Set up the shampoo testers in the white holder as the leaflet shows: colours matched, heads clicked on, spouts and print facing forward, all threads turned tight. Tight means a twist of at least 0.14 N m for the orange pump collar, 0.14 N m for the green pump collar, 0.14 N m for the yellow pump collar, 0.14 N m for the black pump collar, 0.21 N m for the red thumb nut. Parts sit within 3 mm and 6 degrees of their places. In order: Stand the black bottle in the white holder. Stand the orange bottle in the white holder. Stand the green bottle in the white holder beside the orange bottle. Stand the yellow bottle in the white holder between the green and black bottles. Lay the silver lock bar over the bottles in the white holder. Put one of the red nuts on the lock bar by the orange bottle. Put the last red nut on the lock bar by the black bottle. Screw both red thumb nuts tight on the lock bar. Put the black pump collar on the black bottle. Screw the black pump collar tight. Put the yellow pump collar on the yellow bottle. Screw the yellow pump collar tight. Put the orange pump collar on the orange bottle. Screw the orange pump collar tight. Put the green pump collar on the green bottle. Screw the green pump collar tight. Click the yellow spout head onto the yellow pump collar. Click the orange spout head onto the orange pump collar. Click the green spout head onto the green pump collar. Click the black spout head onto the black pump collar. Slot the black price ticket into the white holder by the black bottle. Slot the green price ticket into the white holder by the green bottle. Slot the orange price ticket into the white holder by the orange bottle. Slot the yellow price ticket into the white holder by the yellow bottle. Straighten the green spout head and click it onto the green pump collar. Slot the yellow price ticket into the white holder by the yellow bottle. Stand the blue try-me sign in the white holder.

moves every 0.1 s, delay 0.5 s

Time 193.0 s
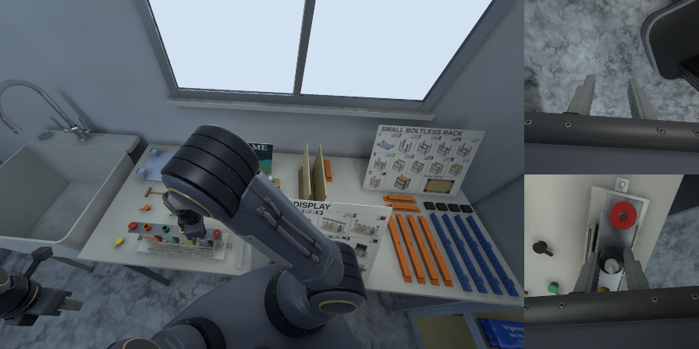C552 R447669319500600500521500402028e485548290 L375656264500600500600500491040e408537226 E475552

hold
hold
R501499500500500500513
hold
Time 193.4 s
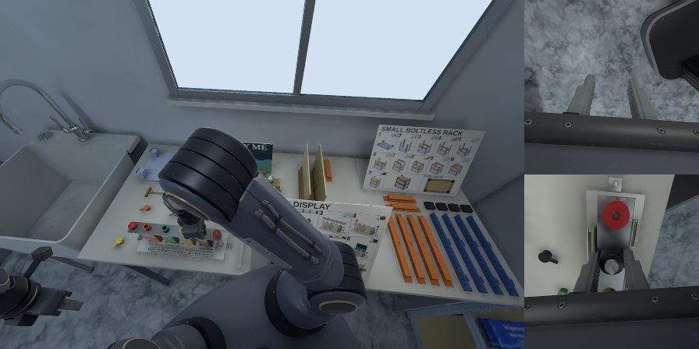C552 R447669319500600500503500400028e484548288 L375656264500600500600500491040e408537226 E475552

hold
hold
hold
R501500499
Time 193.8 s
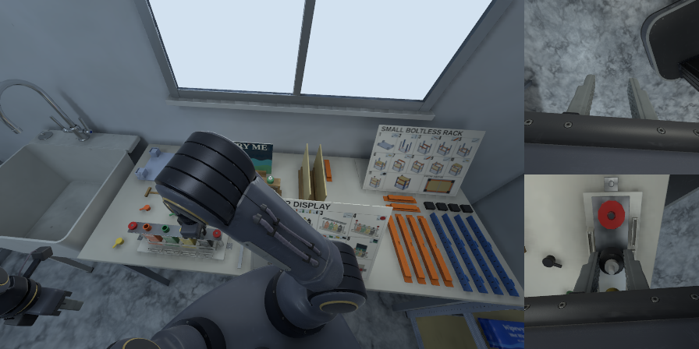C552 R447669319500600499499499400028e484548288 L375656264500600500600500491040e408537226 E475552

hold
hold
hold
R501492499
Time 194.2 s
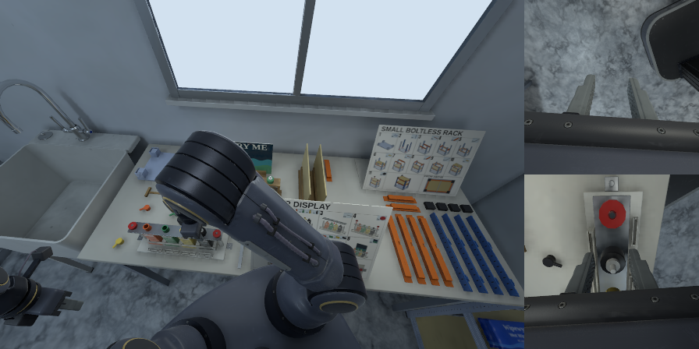C552 R447669319500600500498500400041e484548288 L375656264500600500600500491040e408537226 E475552

R502484500500500500504
R502474504501495501500
R503469510500488501500
R504473521500478500500
R506481533500468499500
R507489541500463500500
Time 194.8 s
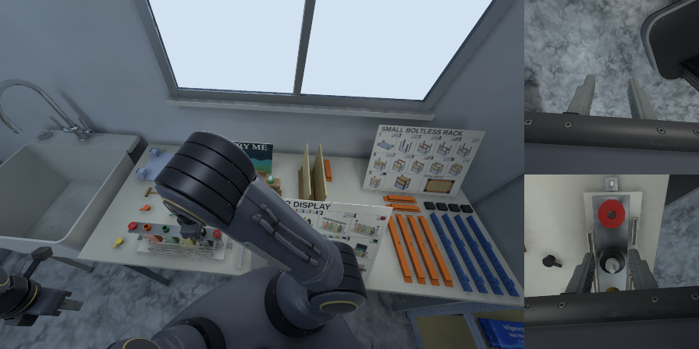C552 R447667319500600500498500400041e485547287 L375656264500600500600500491040e408537226 E475552

R507495543500464500500
R507498545500463500500
R508501545500463500500
R508502546500462500500
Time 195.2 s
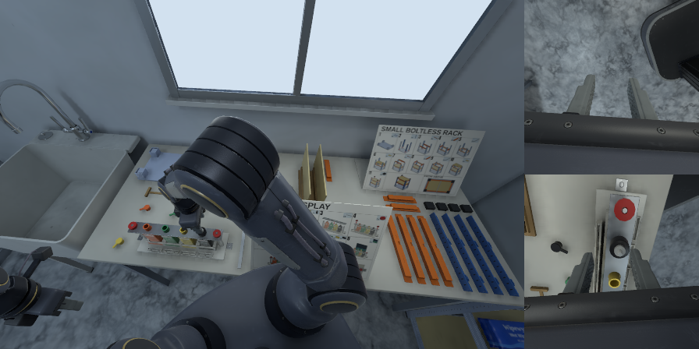C552 R448656326500600500522500402045e493542292 L375656264500600500600500491040e408537226 E475552

R508502545500463500500
R507503545500463501500
R508504545500463501500
R508504544501462500500
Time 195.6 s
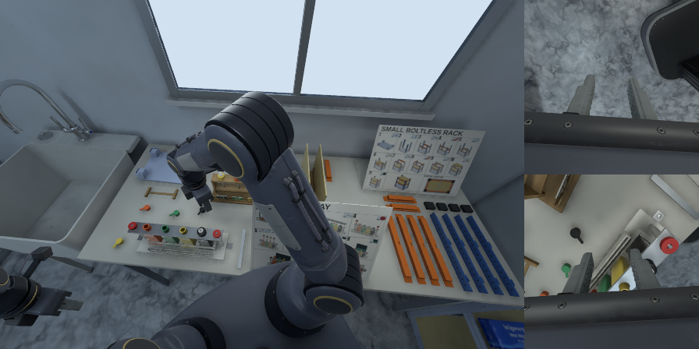C552 R451654346500600500573500432045e497545307 L374656264500600500600500491040e408537226 E475552

R507504543501463500500
R506503536500470500500
R505502525500479500500
R503500513501488501500
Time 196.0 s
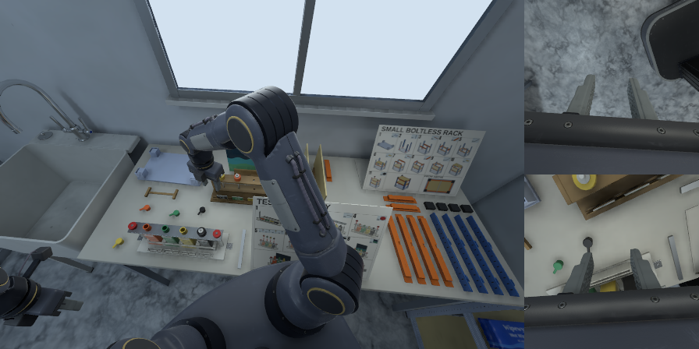C552 R453655363500600499596500472045e501552322 L374656264500600500600500491040e408537226 E475552

hold
R501499500500500500500
hold
R501500499
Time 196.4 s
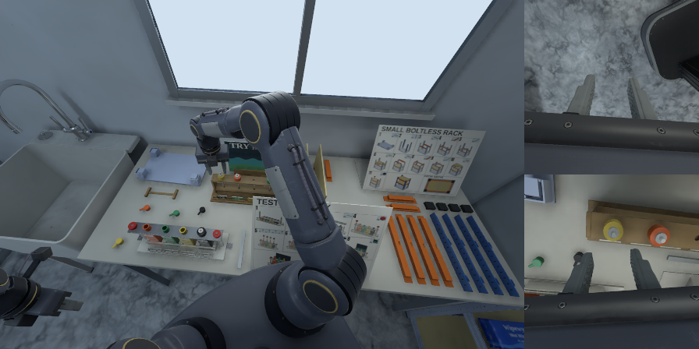C552 R455657379500600500598500519045e504560331 L374656264500600500600500491040e408537226 E475552

R501501499
R501507499
R500515500
R501521500
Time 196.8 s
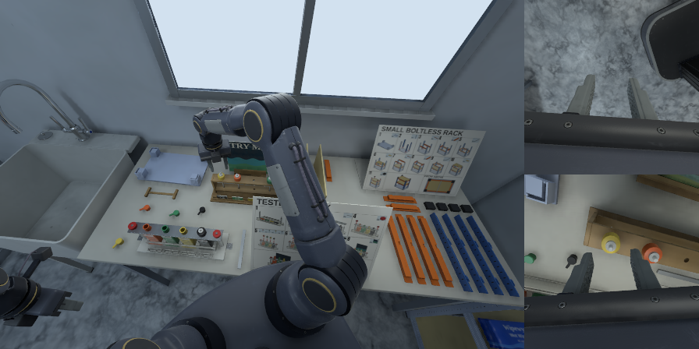C552 R455657382500600500597500526045e504561332 L374656264500600500600500491040e408537226 E475552

R501524499
R501523499
R501520499
R501511500
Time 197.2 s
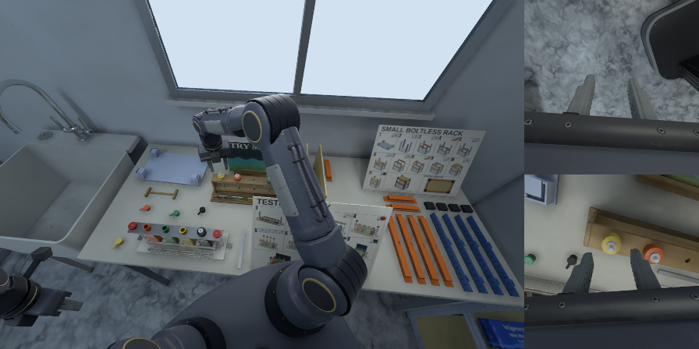C552 R455659381500600500597500526045e503562333 L374656264500600500600500491040e408537226 E475552

hold
hold
R501499500500500500476
hold
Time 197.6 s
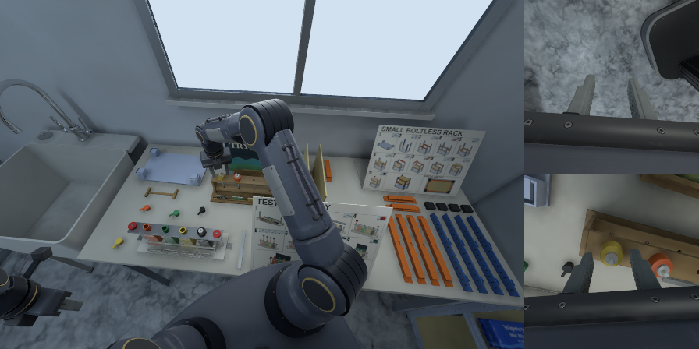C552 R455670381500600500597500526045e501567335 L375656264500600500600500491040e408537226 E475552

hold
R501499499
hold
hold
hold
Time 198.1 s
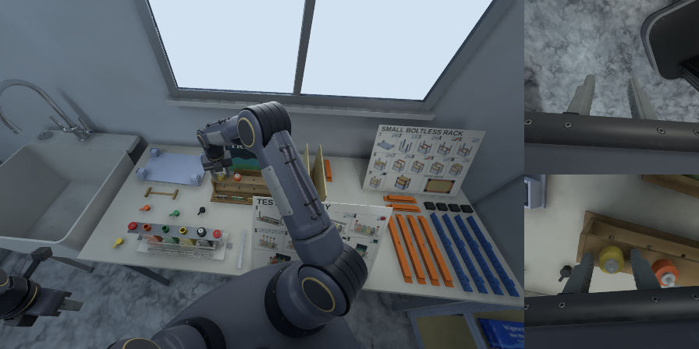C552 R455671382500600500597500526040e500567336 L375656264500600500600500491040e408537226 E475552

R501499499500500501490
hold
hold
R501499500
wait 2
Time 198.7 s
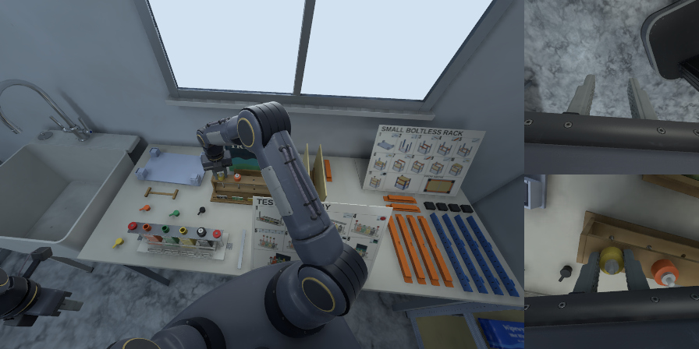C552 R455671381500600500597500526028e501567336 L375656264500600500600500491040e408537226 E475552

hold
R501492499
R501484499
R501474499
R501468499
R501465500
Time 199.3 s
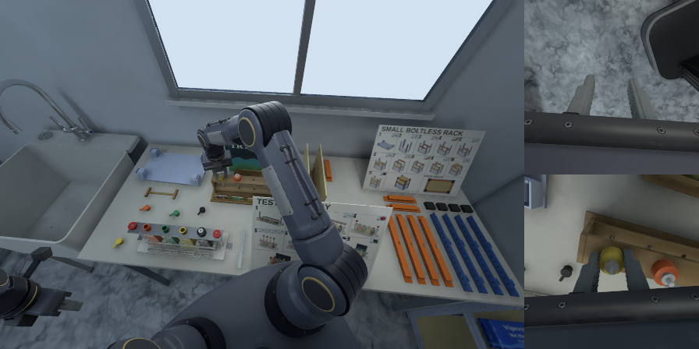C552 R455671381500600500597500526028e501567336 L375656264500600500600500491040e408537226 E475552

R501465499500499500500
R500466496500493499500
R498470492500486499500
R496480487500475500500
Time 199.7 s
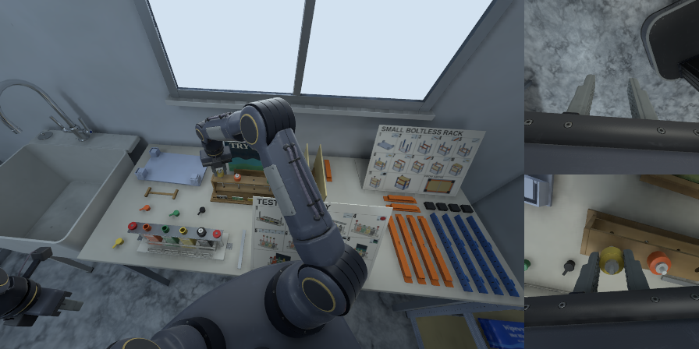C552 R455662381499600500597501526028e503562333 L375656264500600500600500491040e408537226 E475552

R494490483500466500500
R493495480500461500500
R493496479500460500500
R493495479500460500500
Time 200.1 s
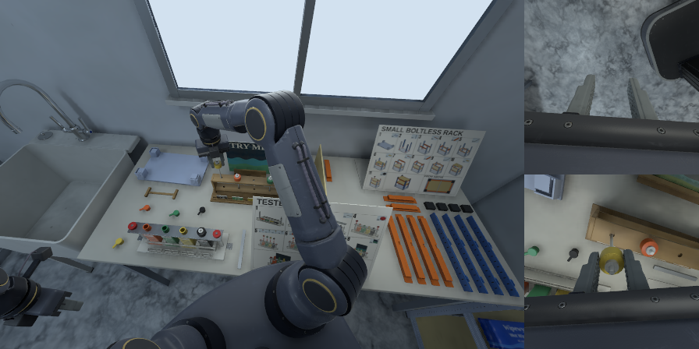C552 R455648380500600500594500535028e506557330 L374656264500600500600500491040e408537226 E475552

R493494479500459500500
R493495480500461500500
R493495480499461500500
R493495479499460500500
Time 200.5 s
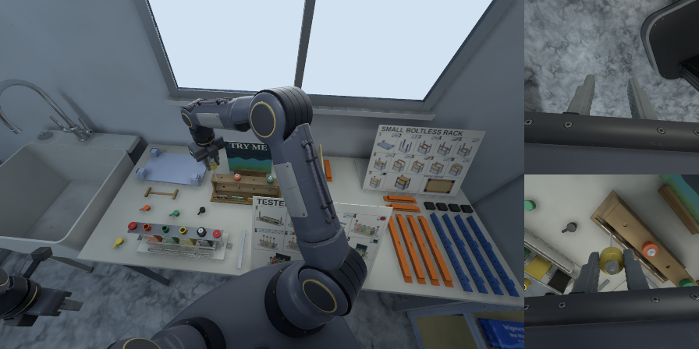C552 R452645372500600500563500578028e509554328 L374656264500600500600500491040e408537226 E475552

R494496480500460500500
R493496480500461500500
R493496479500460500500
R493497478500460500500
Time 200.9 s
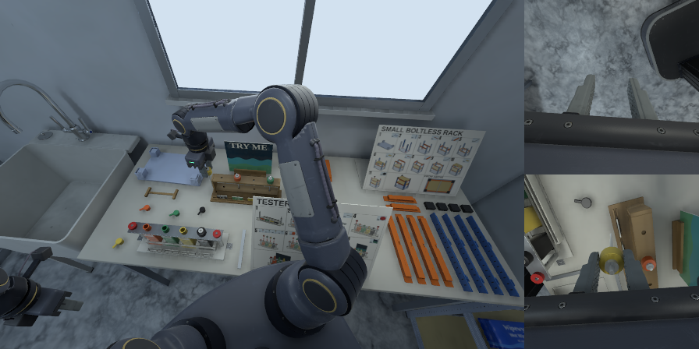C552 R448643364500600500509500600028e511553328 L374656264500600500600500491040e408537226 E475552

R493497478500459500500
R492497478500460500500
R493497479500461500500
R493498478499460500500
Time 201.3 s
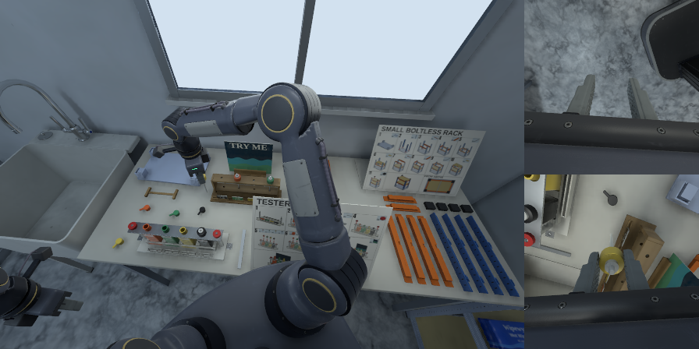C552 R444641354501600500447500585028e512552328 L374656264500600500600500491040e408537226 E475552

R493498478499460500500
R492499478500460500500e498506506
R492499478500460501500
R492499477500460500500
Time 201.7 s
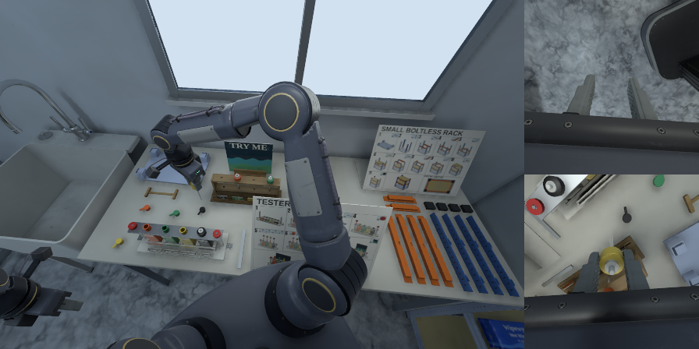C552 R441640347501600501412500548028e512553328 L374656264500600500600500491040e408537226 E475552

R493499478500461500500
R492499477500460500500
R492499477500460500500
R492499477500460500500
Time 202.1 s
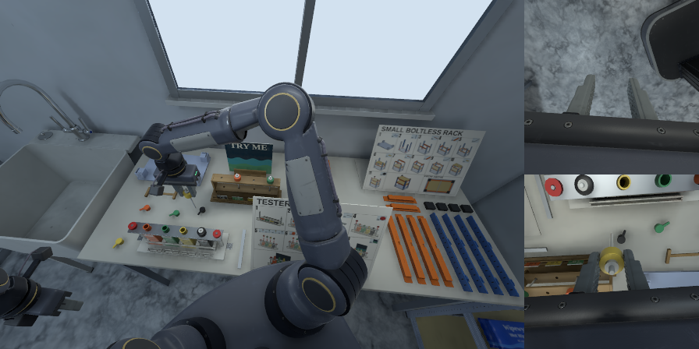C552 R438640337500600500400500490028e511555330 L374656264500600500600500491040e408537226 E475552

R492499478500461500500
R494499482500469500500
R496500486499477500500
R499500493499488501500
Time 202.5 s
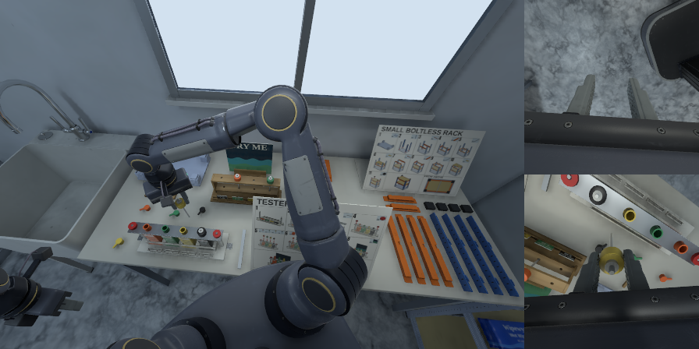C552 R434640328501600501421501438028e508557331 L374656264500600500600500491040e408537226 E475552

R501499498500496501500
hold
hold
R501502499
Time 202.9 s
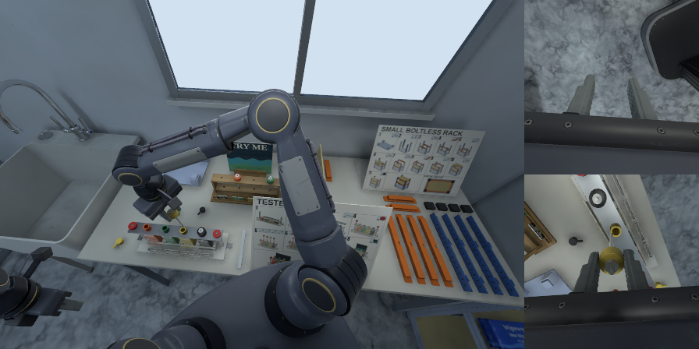C552 R431640321501600501458501409028e505559332 L375656264500600500600500491040e408537226 E475552

R501506499
R502515499
R502523500
R502529500
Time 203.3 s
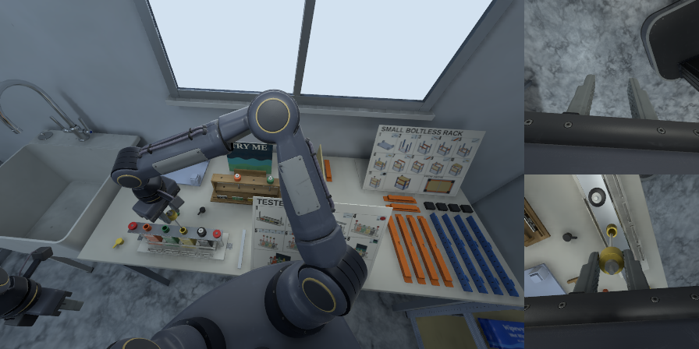C552 R431640320500600501462500408028e505559332 L375656264500600500600500491040e408537226 E475552

R501531500
R501531499
R501531499
R502524500
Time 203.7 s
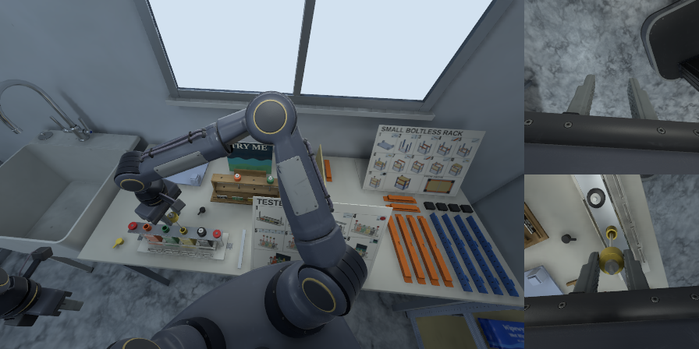C552 R431646320500600501461501408028e504561333 L374656264500600500600500491040e408537226 E475552

R502518500
R501509499
R501503499
hold
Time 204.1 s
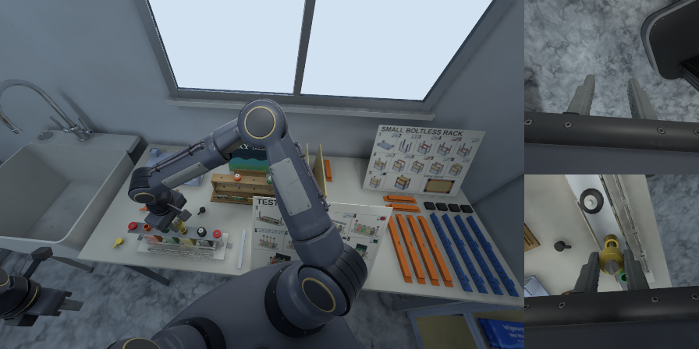C552 R431659320500600501461501408028e500567335 L375656264500600500600500491040e408537226 E475552

hold
hold
R501501500
R501503500
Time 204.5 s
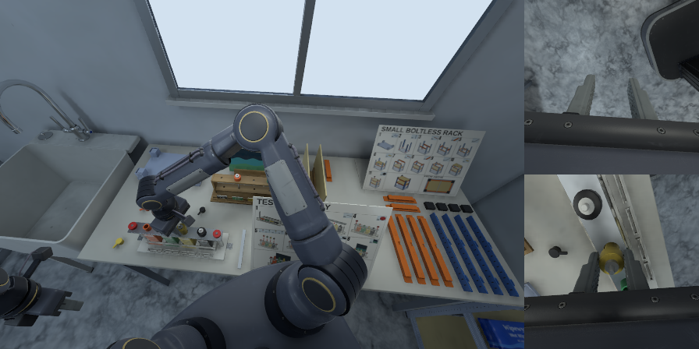C552 R431665320500600501461501408028e498569336 L375656264500600500600500491040e408537226 E475552

R501504500
R501504500
R502503499
R502502499
hold
R501501500499499500500
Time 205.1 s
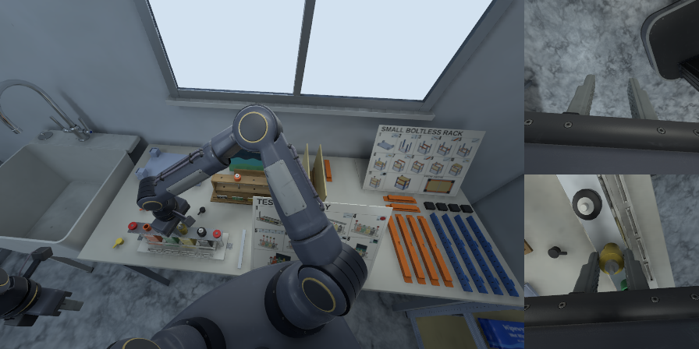C552 R431666320500600501461501408028e498570336 L375656264500600500600500491040e408537226 E475552

hold
hold
R501501499500500500500
R501501499500513500500
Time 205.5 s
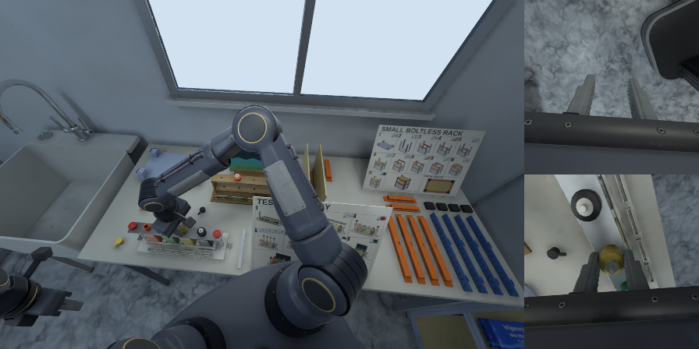C552 R431667320500600501461501408028e498570336 L375656264500600500600500491040e408537226 E475552

R501501499500536500500
R501501500500553500500
R501500500500559500500
R501500500500560500500e494491488
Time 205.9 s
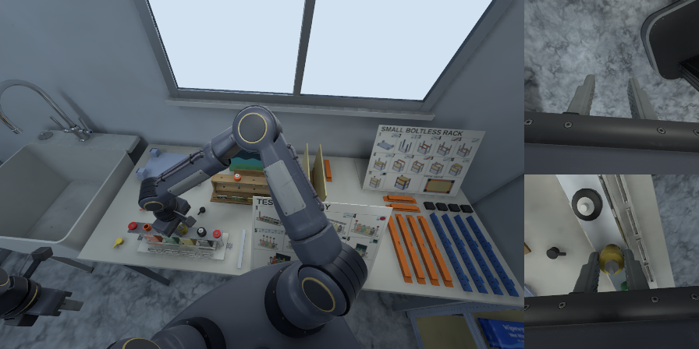C552 R431667320500600500462500408028e498570336 L374656264500600500600500491040e408537226 E475552

R501500500500560500500
R501500500500560500500
R501500500500561500500
R501500500500559500500
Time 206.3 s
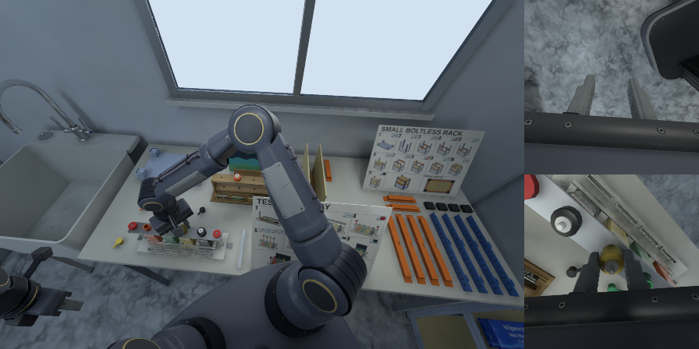C552 R431667320500600500413500450028e496566332 L374656264500600500600500491040e408537226 E475552

R502500500500560500500
R502500500500559500500
R502501500501560500500
R501501500501560500500
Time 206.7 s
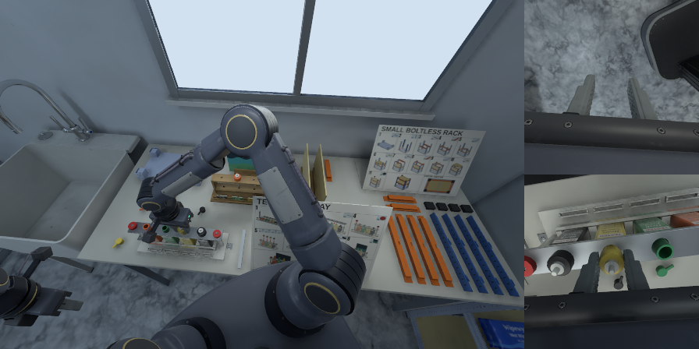C552 R430667320500600500406500534028e493561326 L374656264500600500600500491040e408537226 E475552

R501500500500560500500
R502500500500559500500
R502500500501560500500
R502500499501560500500
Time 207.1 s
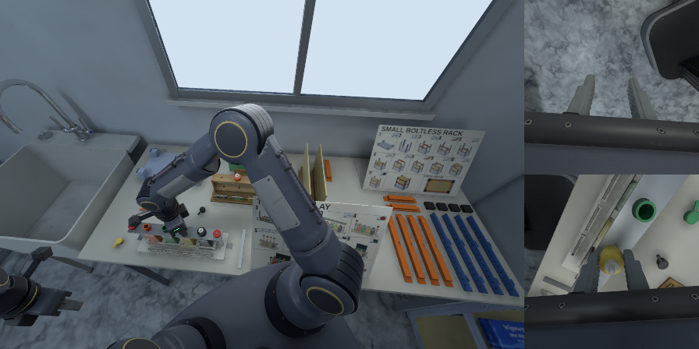C552 R431667320500600500466500594028e490557318 L375656264500600500600500491040e408537226 E475552

R502500500500559500500
R501500500500560500500
R501500499500560500500
R501500499501559500500
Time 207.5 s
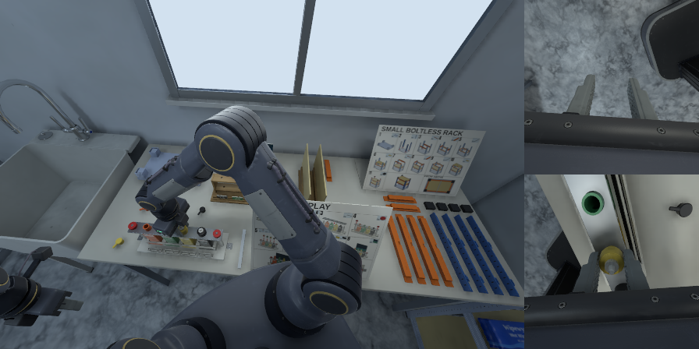C552 R431667320500600500550500586028e487554310 L375656264500600500600500491040e408537226 E475552

R501500499500559500500
R501500499500559500500
R501500500500559500500
R501500499500560500500
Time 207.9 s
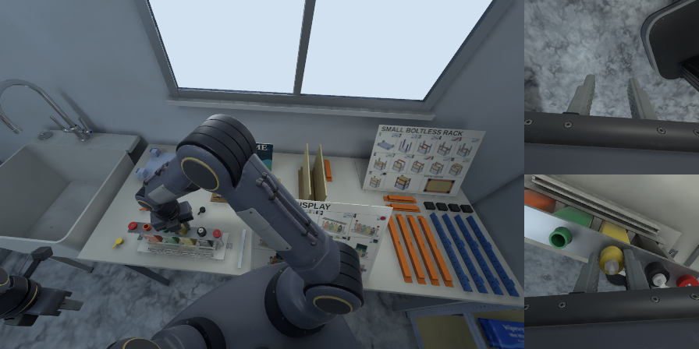C552 R431667320500600500599500517028e483553300 L375656264500600500600500491040e408537226 E475552

R501500499500560500500
R501500499501560500500
R501500500501559500500
R501500500500558500500
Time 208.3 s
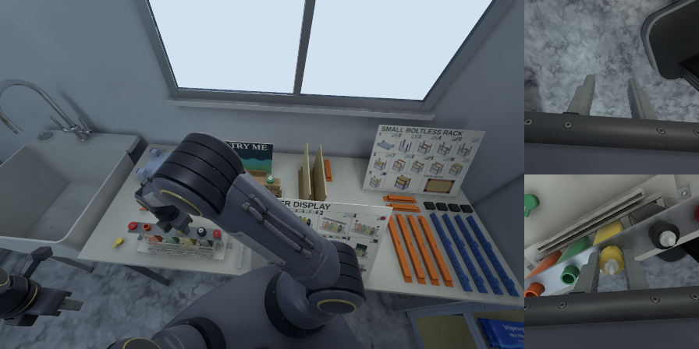C552 R431667320500600500577500436028e478554291 L375656264500600500600500491040e408537226 E475552

R501500500500559500500
R501500500500546500500e489512479
R501500500501524500500
R501500500501507500500
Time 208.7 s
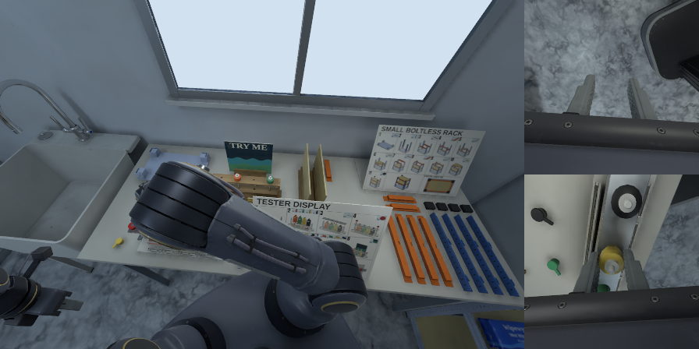C552 R431667320500600500500500400028e474556281 L375656264500600500600500491040e408537226 E475552

hold
hold
R501500500500500500511
hold
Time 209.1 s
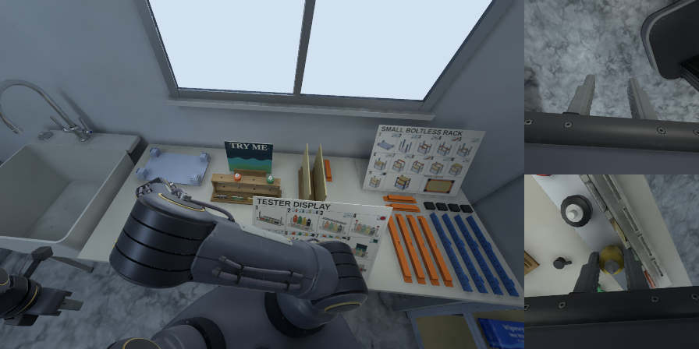C552 R431667321500600500441500419028e470560273 L375656264500600500600500491040e408537226 E475552

hold
hold
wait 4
R502499500500487500500
R502499500500464500500
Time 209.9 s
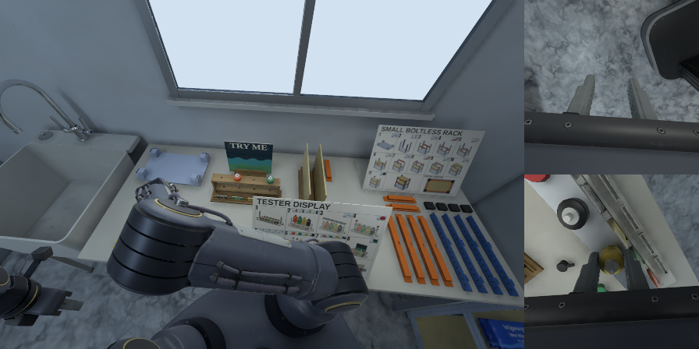C552 R431667320500600500440500420028e470560273 L375656264500600500600500491040e408537226 E475552

R501499499500448500500
R501499499500442500500
R501499499500442501500
R501499500500441501500
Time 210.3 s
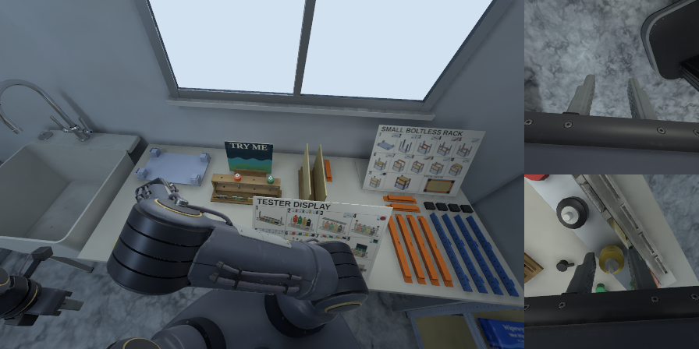C552 R431668320500600500442500419039e470560274 L375656264500600500600500491040e408537226 E475552

R501499500500440500500
R501499500500441500500
R501499499500441500500
R502499499500442500500
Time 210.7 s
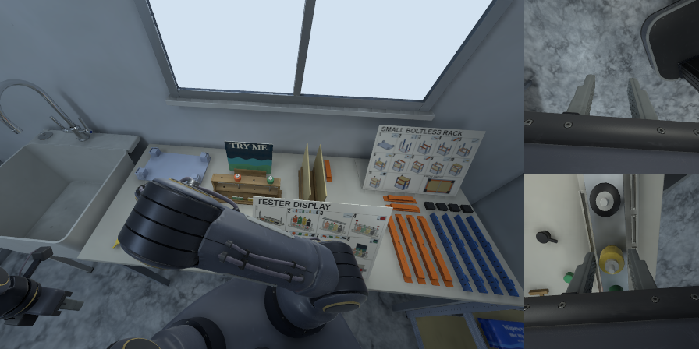C552 R431667320500600500521500402039e474556282 L375656264500600500600500491040e408537226 E475552

R502499499500442500500
R501499500500442500500
R501500500500441500500
R501500500500442500500
